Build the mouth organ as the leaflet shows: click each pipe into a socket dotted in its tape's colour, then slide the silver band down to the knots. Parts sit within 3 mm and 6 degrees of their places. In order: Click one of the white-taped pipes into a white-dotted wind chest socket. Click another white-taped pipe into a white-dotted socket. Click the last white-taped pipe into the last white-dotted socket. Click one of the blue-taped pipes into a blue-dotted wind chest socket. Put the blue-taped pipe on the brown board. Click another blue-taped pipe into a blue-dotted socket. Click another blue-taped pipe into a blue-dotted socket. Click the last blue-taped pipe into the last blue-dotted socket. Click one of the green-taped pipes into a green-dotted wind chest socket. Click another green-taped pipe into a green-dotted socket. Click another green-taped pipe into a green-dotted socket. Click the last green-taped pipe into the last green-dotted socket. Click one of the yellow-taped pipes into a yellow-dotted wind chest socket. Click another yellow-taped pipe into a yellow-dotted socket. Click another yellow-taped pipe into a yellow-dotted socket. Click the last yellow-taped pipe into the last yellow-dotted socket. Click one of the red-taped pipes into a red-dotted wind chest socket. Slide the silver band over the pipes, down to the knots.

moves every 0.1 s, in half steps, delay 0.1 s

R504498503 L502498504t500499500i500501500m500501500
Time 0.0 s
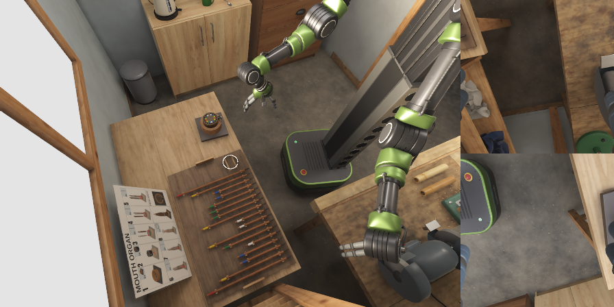C564 R537729424500600500400500490126t500425646i512574647m488574647e590648467 L616717263500600500600500510126t500575645i512426647m488426647e635659340

R497498508500504500500 L494500505496498502500t500491500i500509500m500509500
R491496518501510502500 L482504509494494505500t500488500i500512500m500512500
R479494530499520503500 L464512513489488510500t500489500i500511500m500511500
R471494545500528504500 L447518519487482515500t500489500i500511500m500511500
R464492558500536504500 L432522524483476519500t500489500i500511500m500511500
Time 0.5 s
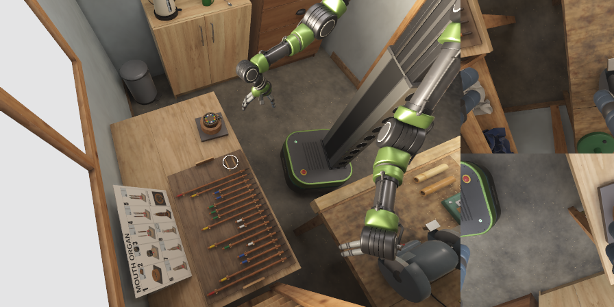C564 R534728428499600500400499499126t500425646i512574647m488574647e589649469 L611719264496600495599505515104t500561646i512440647m488440647e635660342

R459492567500544504500 L420522532480470523500t500489500i500511500m500511500
R458490574502548504500 L416524538481466525500t500489500i500511500m500511500
R459490580502550504500 L415522541484462526500t500489500i500511500m500511500
R462488581501550502500 L418522546485460525500t500489500i500511500m500511500
R464486582501550502500 L420518550488460526500t500489500i500511500m500511500
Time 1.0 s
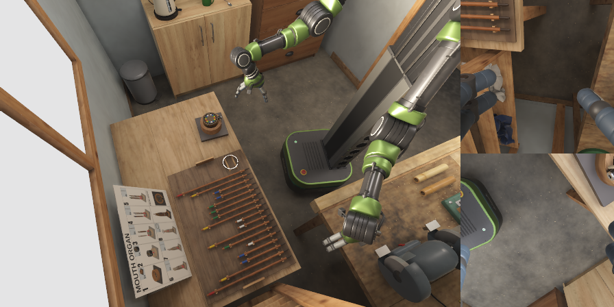C564 R525727442497600502405497531126t500425646i512574647m488574647e589653479 L594724271483597480590523536070t500544646i512457647m488457647e633664350

R470488584500550500500 L428518557492460524500t500489500i500512500m500512500
R472488585500550500500 L431516560493458523500t500488500i500512500m500512500
R477486585499550498500 L437516566497458521500t500488500i500512500m500512500
R481486585499550498500 L440514569499456521500t500487500i500513500m500513500
R484486586499550498500 L445514574502456519500t500488500i500512500m500512500
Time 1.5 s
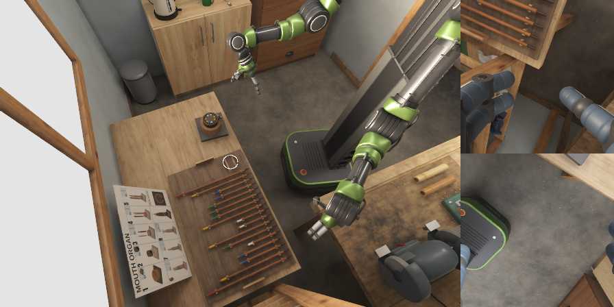C564 R519724459499600503422497562126t500425646i512574647m488574647e590656489 L579728283476592470572538559035t500526646i512474647m488474647e633668358

R488484586496550497500 L451512577504456518500t500490497i500508498m500508498
R493484586496550495500 L457512581508454516500t500496499i500504499m500504499
R496484584496550495500 L461512585511454514500t500492497i500506498m500506498
R501484584496550495500 L466512590512456512500t500484494i500512496m500512496
R503484583495548494500 L470512594516456510500t500498500i500502500m500502500
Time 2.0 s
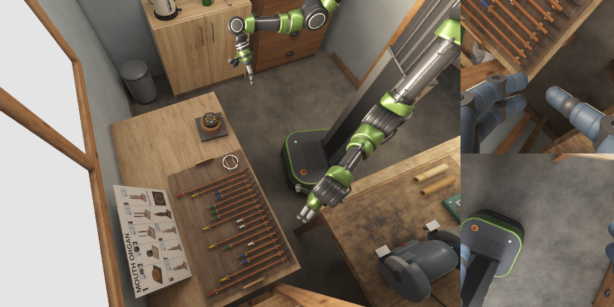C564 R517722474502600500445501584126t500425646i512574647m488574647e592660497 L571731297477591466548541578014t500515644i512484645m488484645e634671365

R505482584494548492500 L477510598519456506500t500494498i500506499m500506499
R509482582494548492500 L481508603521456506500t500510504i500494503m500494503
R513480581494548492500 L486508605521458503500
R518480578491548491500 L490506607525460501500
R520480577491548491500 L495504609526460499500
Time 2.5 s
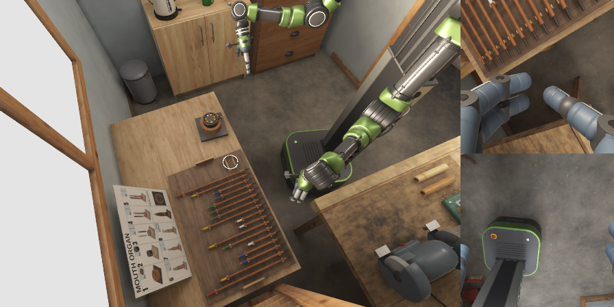C564 R519718492507600494480507598126t500425646i512574647m488574647e598664507 L566733319484595473517530594015t500517645i512484646m488484646e638674374

R523480575488548490500 L500504609527462496500
R524478573488548490500 L503502612528462493500
R528478571487548491500 L508500612529464490500
R529476568486548489500 L512496607529468490500
R532476567486546489500 L513494596528472489500
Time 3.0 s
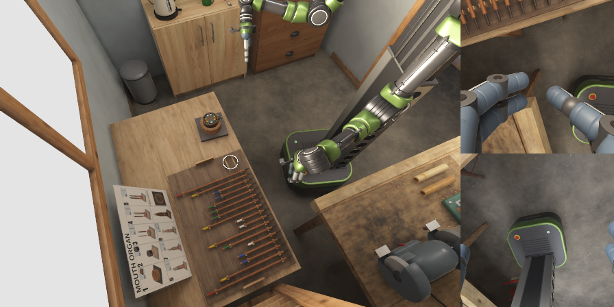C564 R524714506509598482514516598126t500425646i512574647m488574647e605667514 L567734342494599488493511599017t500518645i512484647m488484647e642676381

R536476565484546490500 L513494578522478490500
R537476562484546490500 L511494559518484491500
R540474559481546489500 L508496540513490494500
R541472558481544489500
R544474554479544488500
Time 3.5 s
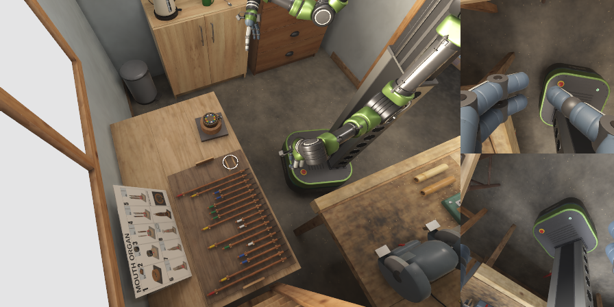C564 R531709518509594468546525585126t500425646i512574647m488574647e613670518 L569733354500600500482501598017t500518645i512484647m488484647e645677384

R546474553479544488500
R547474551477544489500
R548474548477542489500
R550476544475542490500
R551478542473540491500
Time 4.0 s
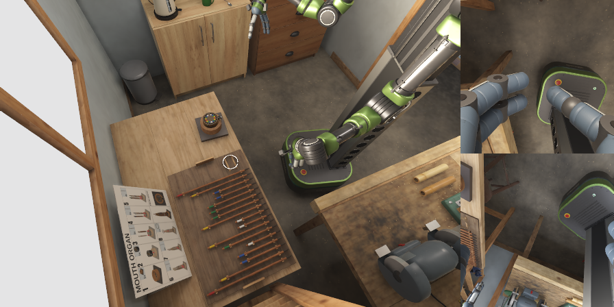C564 R540703528503587451571533562126t500425646i512574647m488574647e623673520 L569733355501600500482500598017t500518645i512484647m488484647e645677384

R552484539471540492500
R554492538472540493500
R552508533474538493500
R548524526477532493500
R538538515482524495500
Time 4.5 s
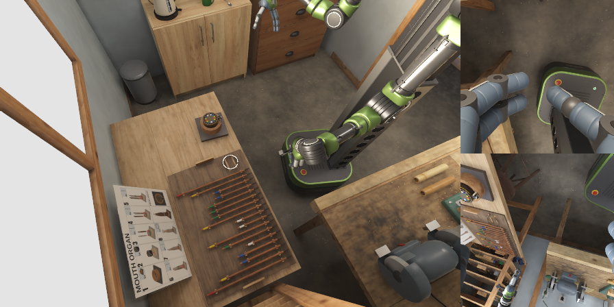C564 R550703535492576436586538534126t500425646i512574647m488574647e633676518 L569733355500600500482500598017t500518645i512484647m488484647e645677384

R528546507
R516538501496508500500
hold
hold
hold
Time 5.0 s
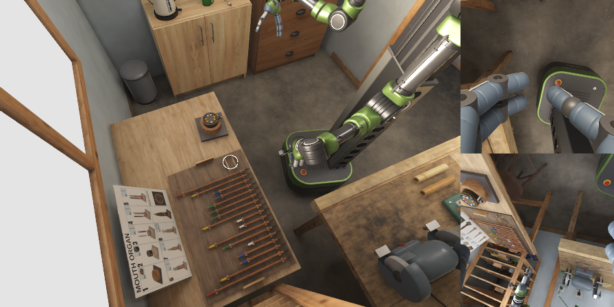C564 R553709536488573433588539526126t500425646i512574647m488574647e636677516 L569733355501600500482500598017t500518645i512484647m488484647e645677384

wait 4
R504498498 L504498500
hold
hold
R504498500
hold
hold
hold
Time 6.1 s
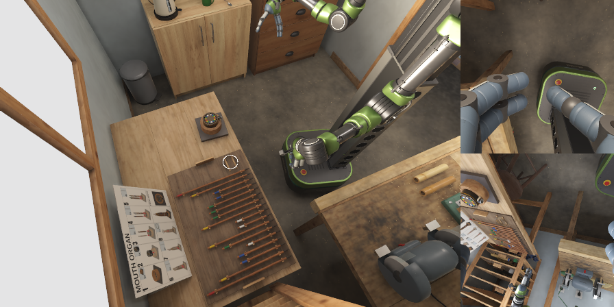C564 R553709536488573433588539526126t500425646i512574647m488574647e636677516 L569733355501600500482500598017t500518645i512484647m488484647e645677384

B502501501
B509503503
B518506506
B526509508
B534512511
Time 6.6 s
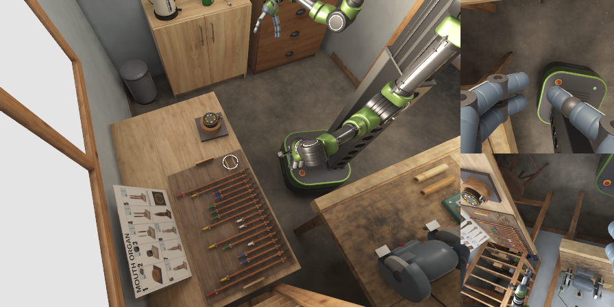C564 R547709532488573433588539527126t500425646i512574647m488574647e629677513 L565732351500600500480500598017t500518645i512484647m488484647e639677380

B541515513
B547518516
B552519517
B555520518
B557521519
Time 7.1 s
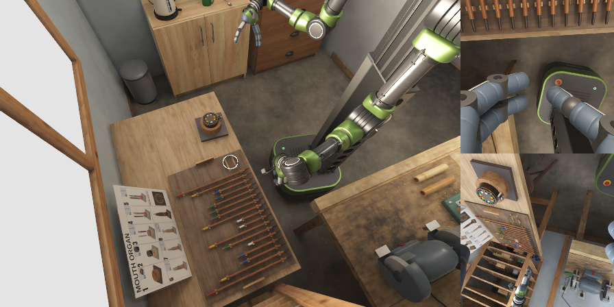C564 R517709511493573432586539533126t500425646i512574647m488574647e601677498 L546733332500600500475500597017t500518645i512484647m488484647e619677366

B558522519
B557521519
B555520518
B552519518
R505498502500500500500 B548518516
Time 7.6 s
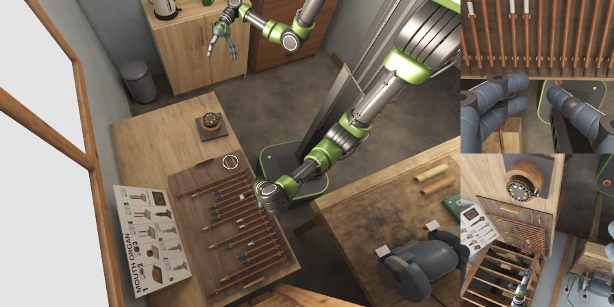C564 R484709485498573432584538539126t500425646i512574647m488574647e569677478 L525733308501600500468500595017t500518645i512484647m488484647e597677348

B542515514
B535513511
B527510509
B519507506
B510503504
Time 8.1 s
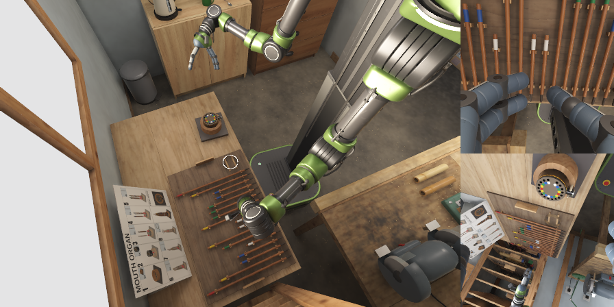C564 R466709469501574432582538542126t500425646i512574647m488574647e552677466 L515733294501600500464500593017t500518645i512484647m488484647e585677337

hold
hold
hold
hold
hold
